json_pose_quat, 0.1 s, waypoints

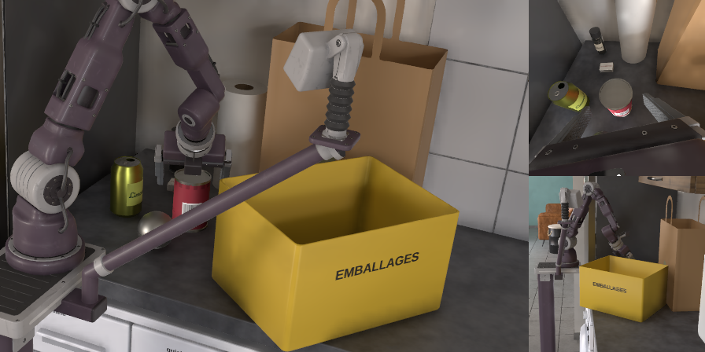R 467 -100 118, 56 25 -79, 40 -92 0, 110. Camera -985 -723 844, 87 28 -41, 35 -93 10
{"arm": {"position": [0.467, -0.100, 0.118], "rotation": [0.067, -0.925, -0.194, -0.319], "gripper": 0.110}}

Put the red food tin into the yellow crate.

{"arm": {"position": [0.478, -0.096, 0.103], "rotation": [0.066, -0.927, -0.192, -0.317]}}
